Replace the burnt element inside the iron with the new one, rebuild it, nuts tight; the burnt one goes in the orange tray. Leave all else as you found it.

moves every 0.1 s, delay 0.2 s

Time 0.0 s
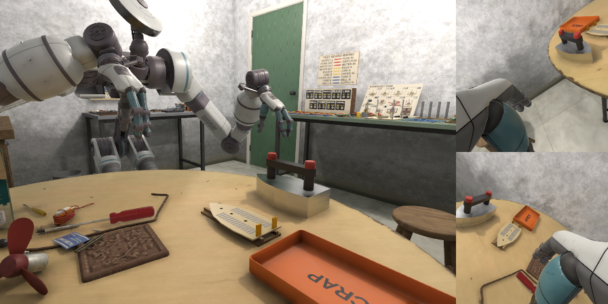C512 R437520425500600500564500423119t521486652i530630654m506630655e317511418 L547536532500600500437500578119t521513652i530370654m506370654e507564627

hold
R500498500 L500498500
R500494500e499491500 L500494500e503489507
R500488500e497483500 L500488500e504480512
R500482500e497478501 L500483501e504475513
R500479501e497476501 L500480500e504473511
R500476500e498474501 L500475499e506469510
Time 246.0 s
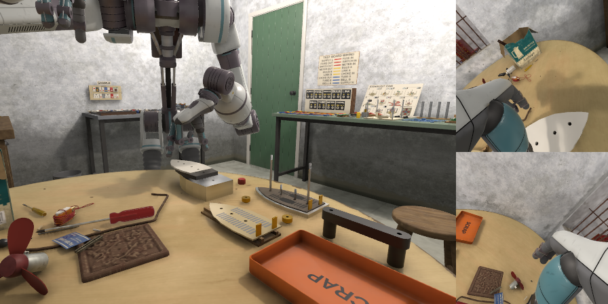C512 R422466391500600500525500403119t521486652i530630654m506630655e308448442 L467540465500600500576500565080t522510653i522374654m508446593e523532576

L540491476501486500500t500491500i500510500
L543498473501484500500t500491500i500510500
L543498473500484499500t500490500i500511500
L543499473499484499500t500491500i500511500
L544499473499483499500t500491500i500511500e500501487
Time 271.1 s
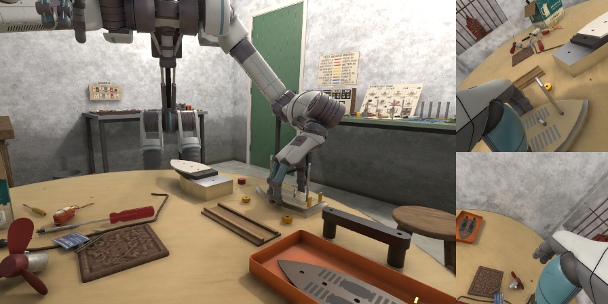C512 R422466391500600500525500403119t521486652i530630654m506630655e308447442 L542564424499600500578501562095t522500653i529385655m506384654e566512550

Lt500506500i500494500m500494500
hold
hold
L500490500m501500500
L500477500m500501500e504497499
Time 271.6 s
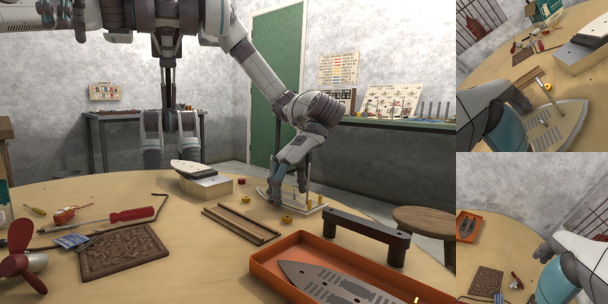C512 R422466391500600500525500403119t521486652i530630654m506630655e308447442 L542564424500600499578501562107t522506653i530379655m506378654e566512549

L500462499t499499500
R500500500 L499454500
L500447500
L496450502
L480464510
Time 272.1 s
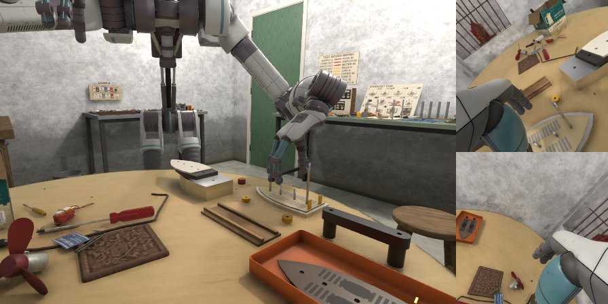C512 R422466391500600500525500403119t521486652i530630654m506630655e308447442 L541546424500600499578501562106t521505653i530378655m506379654e569509549

L463482519
L454494525e490510516
L452498526500499500500e487513516
L451500526e487512516
L452500525e486511514
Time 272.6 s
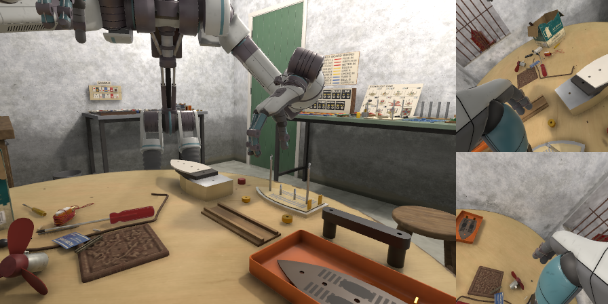C512 R422466391500600500525500403119t521486652i530630654m506630655e308447442 L526533433500600499578500563106t521505653i530378655m506379654e571507552

L453500525501500501500
L452501526
L451501526500499501500
L452500526
L452503526e477516510
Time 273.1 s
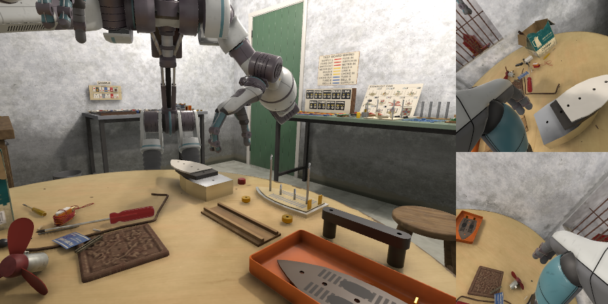C512 R422466391500600500525500403119t521486652i530630654m506630655e308447442 L500533447500600500577500564106t521505653i530378655m506379654e564513559

L453506525e474517510
L454510524e473516512
L458512522
L468511518
L479508512
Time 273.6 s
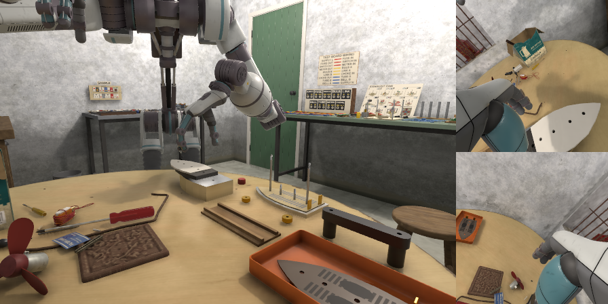C512 R422466391500600500525500403119t521486652i530630654m506630655e308447442 L474536461500600500577500564106t521505653i530378655m506379654e551522566

L490504505
hold
hold
hold
hold
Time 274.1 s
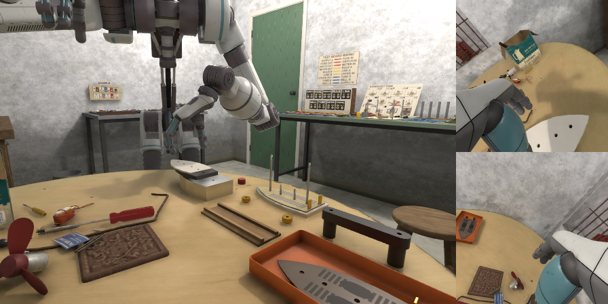C512 R422466391500600500525500403119t521486652i530630654m506630655e308447442 L466539465500600500577501564106t521505653i530378655m506379654e545525569

L500508500
L501517500
L501526501
L500529501t500499500i500502500m500502500
L500526501500499499500t500495500i500505500m500505500
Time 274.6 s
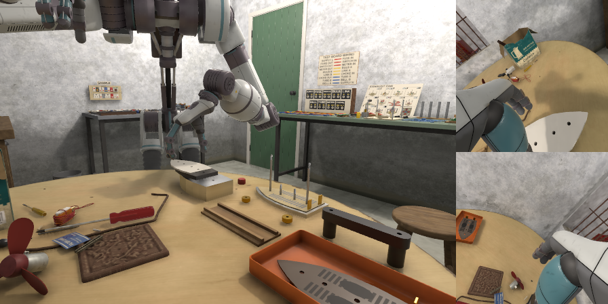C512 R422466391500600500525500403119t521486652i530630654m506630655e308447442 L467544465500600500577500564106t521505653i530378655m506379654e545524571

L500518501m500505500
L500509500500500500500t500496500i500504500m500505500e496501504
Lt500496500i500504500m500505500
Lt500496500i500505500m500505500
Lt500501500i500505500m500501500
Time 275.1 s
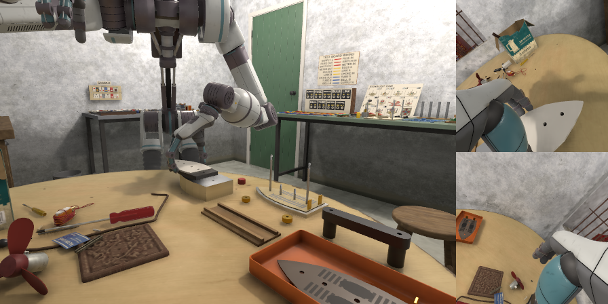C512 R422466391500600500525500403119t521486652i530630654m506630655e308447442 L467554466500600500576500565095t521500653i529384655m506385654e543524575

Lt500499500i501500500
Lt500494500i500502500m500501500
Lt500488501i500504501m500503500
Lt500487501i500507501m500505500
L500499500
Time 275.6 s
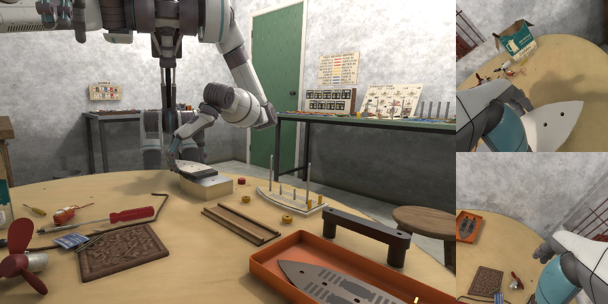C512 R422466391500600500525500403119t521486652i530630654m506630655e308447442 L467554466500600500576500565092t522498653i530387655m506386654e543524576

L500491500t500488500i500508500m500506500
L501482499
L506473495
L513469489
L524475480
L534485473e518492478
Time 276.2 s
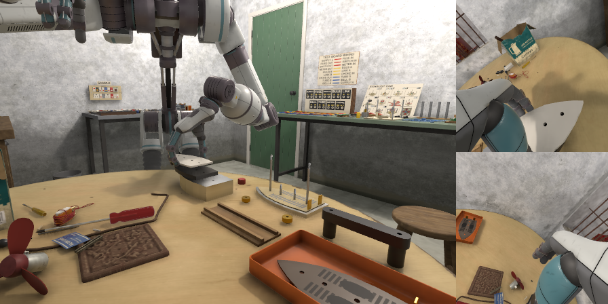C512 R422466391500600500525500403119t521486652i530630654m506630655e308447442 L468547465500600500576500565090t521498653i530388655m506387654e545524573

L539492470e518491480
L539495469e518491480
L538497469e518491480
L538496469e516490480
L539496469e515490481
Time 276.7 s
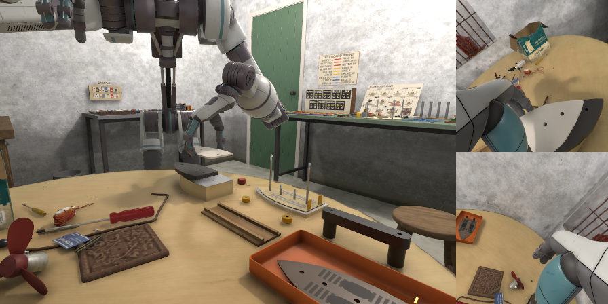C512 R422466391500600500525500403119t521486652i530630654m506630655e308447442 L485539451500600500577500564090t521498653i530388655m506387654e554520561

L539497470e514490481
L539497470e512491480
L539496469500501499500e511491479
L539496469
L538496470
